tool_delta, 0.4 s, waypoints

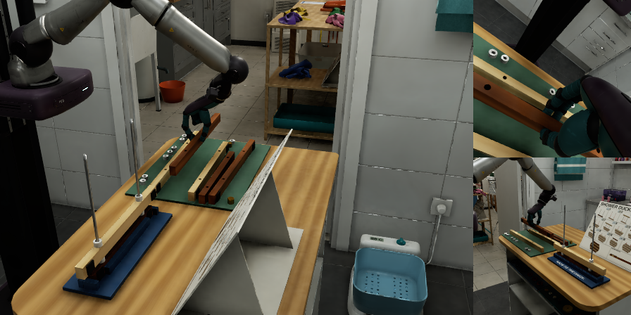R -116 579 1326, 1 100 0, -95 1 31, 13, tips 14 33 124, 24 61 125, 6 62 125, -10 42 56, -22 41 51. Base. Camera 689, 0 44 90, 100 0 0

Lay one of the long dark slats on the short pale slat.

R541501461500501538487t502516495i498492498m499493497r500502499l500501500 B500500500
